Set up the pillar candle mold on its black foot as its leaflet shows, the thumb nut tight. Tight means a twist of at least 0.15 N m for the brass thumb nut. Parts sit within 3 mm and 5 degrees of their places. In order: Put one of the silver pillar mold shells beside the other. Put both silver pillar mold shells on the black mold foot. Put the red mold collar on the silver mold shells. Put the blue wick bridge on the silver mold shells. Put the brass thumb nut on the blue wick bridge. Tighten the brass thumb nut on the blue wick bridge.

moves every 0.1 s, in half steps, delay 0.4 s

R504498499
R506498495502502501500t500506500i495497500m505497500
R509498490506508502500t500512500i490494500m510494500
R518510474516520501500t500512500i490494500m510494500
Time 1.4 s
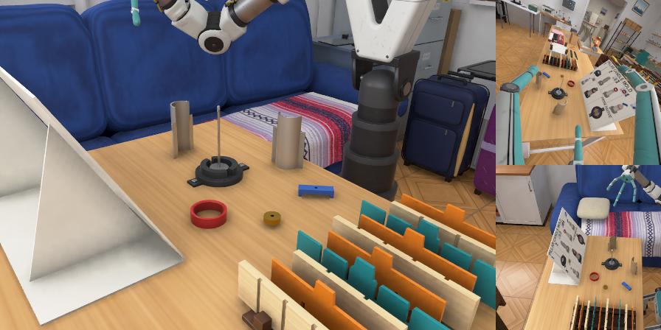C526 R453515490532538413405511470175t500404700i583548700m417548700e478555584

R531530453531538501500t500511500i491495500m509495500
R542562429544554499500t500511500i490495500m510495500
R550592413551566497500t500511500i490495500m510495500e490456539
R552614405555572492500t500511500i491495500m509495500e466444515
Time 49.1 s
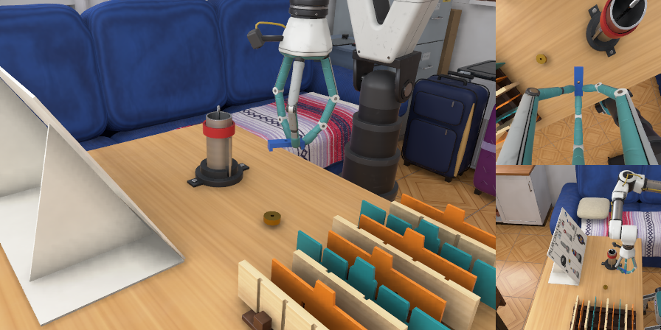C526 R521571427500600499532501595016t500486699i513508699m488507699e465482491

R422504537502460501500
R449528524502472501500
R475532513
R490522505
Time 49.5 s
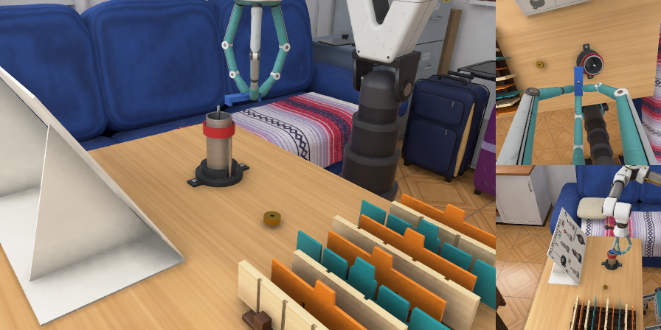C526 R501554436499600499500501600016t500486699i513508699m488507699e456475510

R499510502499498502500i487490494m511494496
R502504501
hold
hold
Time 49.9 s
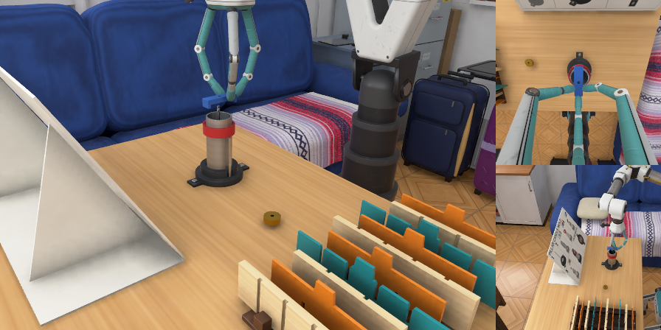C526 R492558440500600499484501599016t500486699i513508699m488507699e453479519

hold
R502498499500502500500
R502500499
R502504499502502499500
R504506499
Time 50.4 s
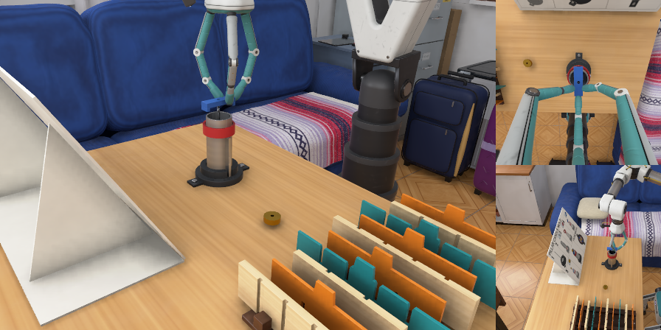C526 R492559440499600499484501599016t500485699i513508699m488507699e453479519

R504506501
R502504501
R502502501
hold
hold
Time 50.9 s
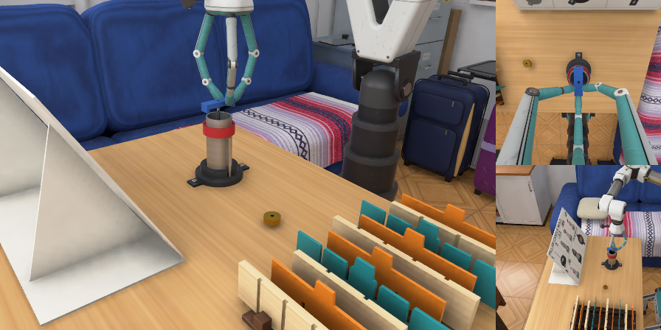C526 R492560440500600500485500599016t500485699i513508699m488507699e453479519

hold
R502500499
R502504499
R502510499
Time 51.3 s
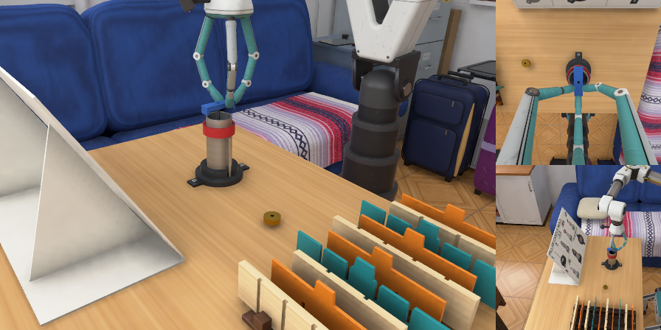C526 R492561440500600500485500599016t500485699i513507699m488507699e453480519

R504518499
R504518501
R504514501
R502508499
hold
R502500499
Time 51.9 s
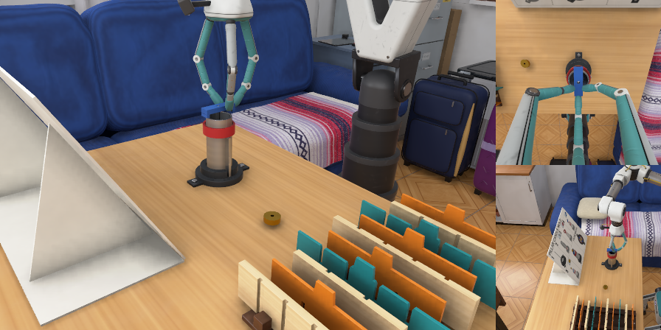C526 R492563440500600500485500599016t500485699i513507699m488507699e452481518

hold
Rm510494496
hold
Rt500505498i494495497m505497498
